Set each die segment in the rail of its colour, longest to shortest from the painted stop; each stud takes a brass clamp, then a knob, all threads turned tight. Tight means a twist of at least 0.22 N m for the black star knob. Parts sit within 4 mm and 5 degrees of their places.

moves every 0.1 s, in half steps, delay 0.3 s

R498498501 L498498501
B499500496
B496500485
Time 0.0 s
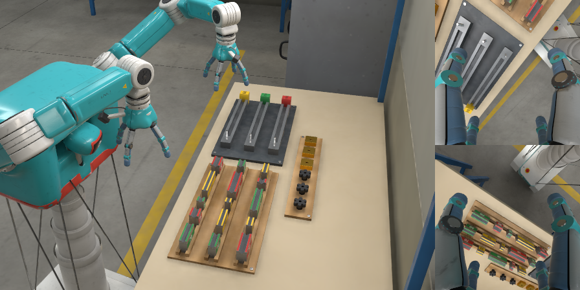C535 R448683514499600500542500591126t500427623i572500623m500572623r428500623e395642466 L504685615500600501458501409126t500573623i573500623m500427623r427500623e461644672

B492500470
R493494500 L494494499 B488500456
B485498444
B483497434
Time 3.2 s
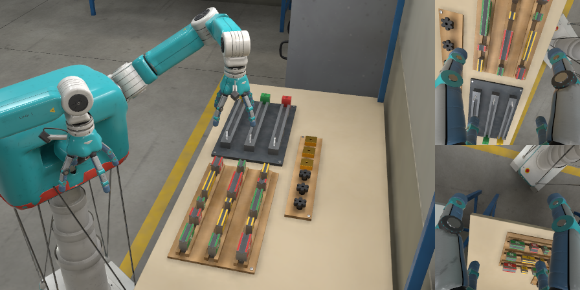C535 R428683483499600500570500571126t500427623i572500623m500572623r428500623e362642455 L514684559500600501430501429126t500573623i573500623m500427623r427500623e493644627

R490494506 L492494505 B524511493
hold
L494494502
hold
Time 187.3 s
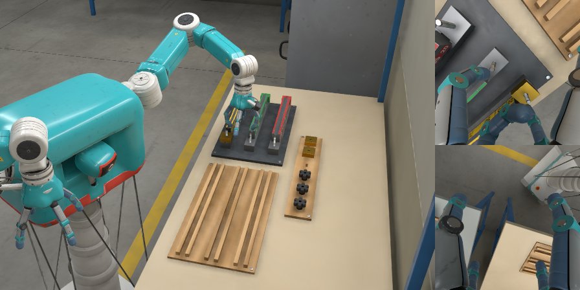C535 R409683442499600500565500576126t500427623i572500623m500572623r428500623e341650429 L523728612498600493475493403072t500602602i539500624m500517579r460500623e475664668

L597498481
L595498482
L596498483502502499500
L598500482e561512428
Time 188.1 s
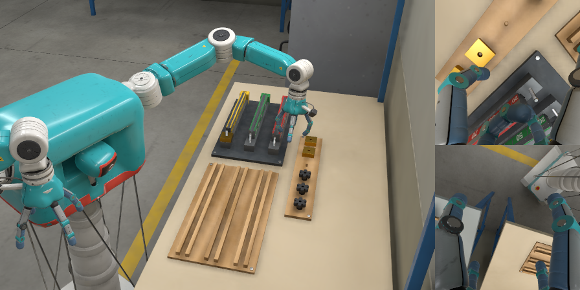C535 R409682442499600500565500576126t500427623i572500623m500572623r428500623e340650429 L566729603497600493472493404072t500602602i539500624m500517579r460500623e504669641

L516544499501502497500
L504532502
L499516503
L498504501500500500500
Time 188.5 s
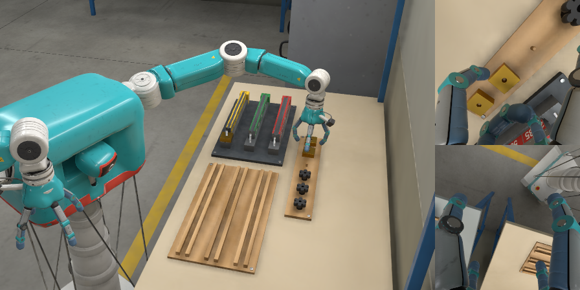C535 R409683442499600500565500576126t500427623i572500623m500572623r428500623e341650429 L576739601497600493471493404072t500602602i540500624m500517579r460500623e510675631

hold
hold
L498496501
hold
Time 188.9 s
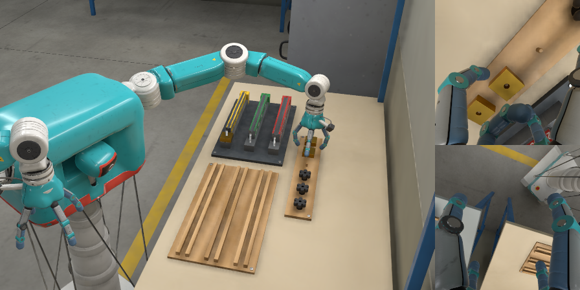C535 R409682442499600500565500576126t500427623i572500623m500572623r428500623e341650429 L576741601498600493471493404072t500602602i540500624m500517579r460500623e511676631

L498496501
L498496501
hold
L498496501
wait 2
L498508501
L498520501
L498524501
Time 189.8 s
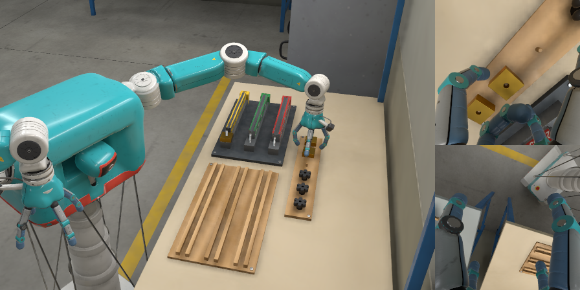C535 R409683442499600500565500576126t500427623i572500623m500572623r428500623e341650429 L576741601498600494471493404072t500602602i540500624m500517579r460500623e510676632

L498518501
L498512501
L498508501
hold
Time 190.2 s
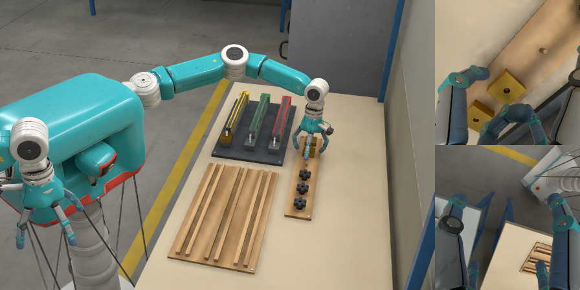C535 R409683442499600500565500576126t500427623i572500623m500572623r428500623e341650429 L576746601498600494471493404072t500602602i540500624m500517579r460500623e511678632

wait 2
Li490500501r509500501
L501498502i493500502r507500502
Li493500502r507500502
Li493500502r507500502
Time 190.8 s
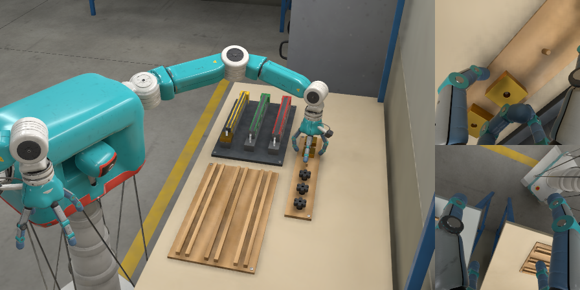C535 R409682442499600500565500576126t500427623i572500623m500572623r428500623e341650429 L575747601498600494471493404072t500602602i539500624m500517579r461500623e511679631

Li493500502r507500502
Li491500501r509500501
Li489500499r510500499
Li488500498r512500498
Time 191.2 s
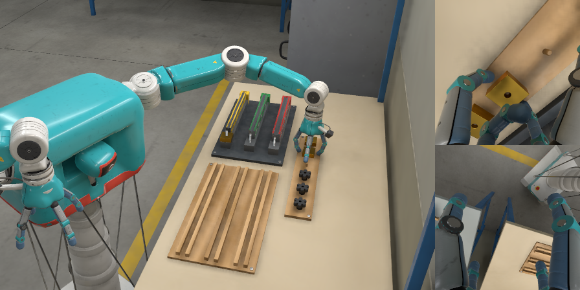C535 R409683442499600500565500576126t500427623i572500623m500572623r428500623e341650429 L576747601498600493471493404072t500602602i531500626m500517579r469500626e511679631

Li486500496r513500497
hold
hold
L498486501
L498474501
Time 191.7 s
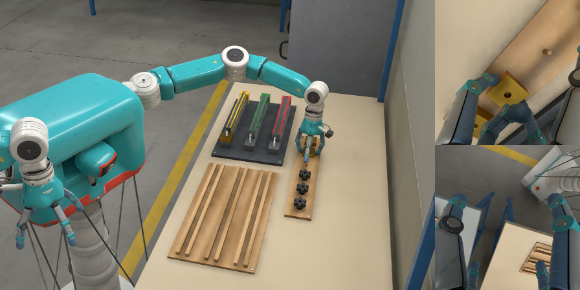C535 R409682442499600500565500576126t500427623i572500623m500572623r428500623e341650429 L576747601498600493471493404072t500602602i525500627m500517579r475500627e511679631

L498458501r513500496
L496442500
L488426500500498500500
L474422505
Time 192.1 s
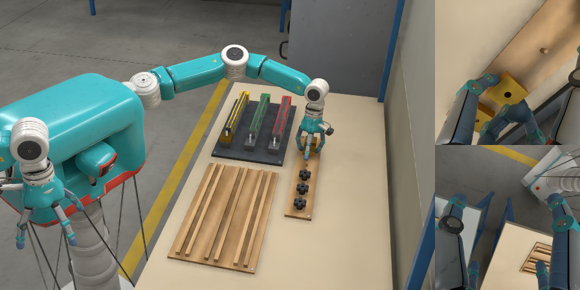C535 R409683442499600500565500576126t500427623i572500623m500572623r428500623e341650429 L576743602498600494471493404072t500602602i525500627m500517579r475500628e511677632

L445440511
L420464516
L406482517500498500500
L404492517
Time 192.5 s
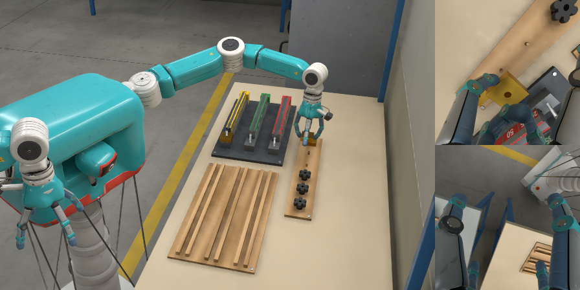C535 R409683442499600500565500576126t500427623i572500623m500572623r428500623e341650429 L570729602498600494472493404072t500602602i525500627m500517579r475500628e506670639

L404496517
L405498515498498501500
L408498516
L413496516
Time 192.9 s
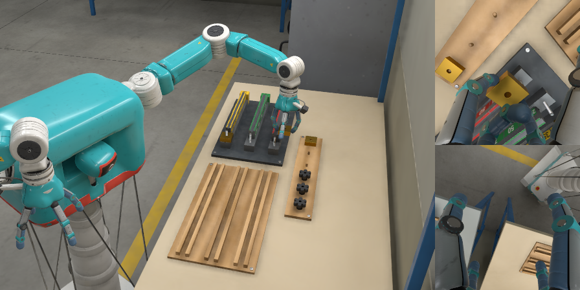C535 R409683442499600500565500576126t500427623i572500623m500572623r428500623e341650429 L549727606498600494473494404072t500602602i525500627m500517579r475500628e493666654

L426500514501498502500e453500535
L443506511
L466510505
L482514505
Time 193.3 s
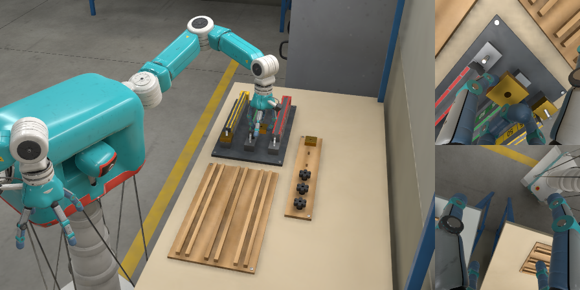C535 R409683442499600500565500576126t500427623i572500623m500572623r428500623e341650429 L530727609498600494474493404072t500602602i525500627m500517579r475500628e481664664

hold
L498500501
hold
hold
